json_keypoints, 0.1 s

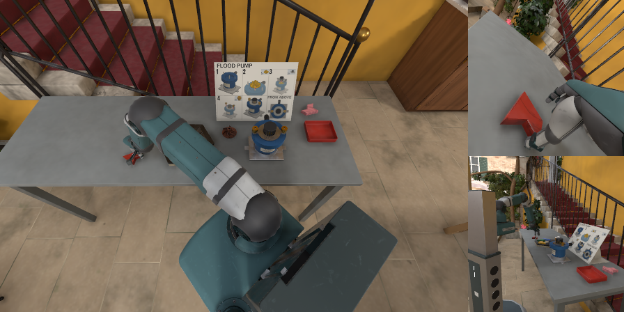R 739 122 27, 22 4 -97, 96 15 22, 54, tips 16 0 125, 15 93 125, 6 43 75. Base. Head -41 57. Camera -8 127 853, 40 -36 -84, -66 -75 0
{"arm": {"points": [713.0, 117.7, 143.5, 703.7, 116.8, 18.3, 774.9, 127.7, 34.8], "thumb": [15.6, -0.5, 124.6], "index": [15.4, 93.3, 125.4], "middle": [6.1, 43.5, 74.6]}, "base": [0.0, 0.0, 0.000], "head": [-0.724, 1.001]}

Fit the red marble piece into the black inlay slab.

{"arm": {"points": [734.9, 108.2, 143.3, 726.3, 106.7, 18.0, 797.8, 116.4, 34.9], "thumb": [15.2, -0.7, 124.6], "index": [15.4, 93.5, 125.4], "middle": [6.1, 43.5, 73.8]}, "base": [0.1, 0.0, 0.000], "head": [-0.721, 1.001]}
